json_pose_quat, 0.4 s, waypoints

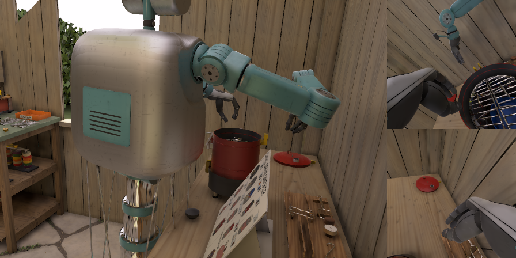R 455 -397 1088, -2 43 -90, 74 -61 -30, 13, tips 15 33 125, 21 61 126, 5 61 126. L 376 -163 1107, 23 -26 -94, -60 72 -35, 21, tips 15 -29 125, 21 -64 125, 4 -65 125. Base. Camera -792 -612 1401, 85 45 -27, 48 -88 6
{"right": {"position": [0.455, -0.397, 1.088], "rotation": [0.205, -0.893, -0.394, -0.080], "gripper": 0.013, "thumb": [0.015, 0.033, 0.125], "index": [0.021, 0.061, 0.126], "middle": [0.005, 0.061, 0.126]}, "left": {"position": [0.376, -0.163, 1.107], "rotation": [0.064, -0.334, 0.926, -0.165], "gripper": 0.021, "thumb": [0.015, -0.029, 0.125], "index": [0.021, -0.064, 0.125], "middle": [0.004, -0.065, 0.125]}, "base": [0.000, 0.000, 0.000]}

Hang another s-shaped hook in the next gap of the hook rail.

{"right": {"position": [0.381, -0.454, 0.960], "rotation": [0.037, -0.824, -0.558, -0.086], "middle": [0.005, 0.060, 0.126]}, "left": {"thumb": [0.015, -0.029, 0.124]}}
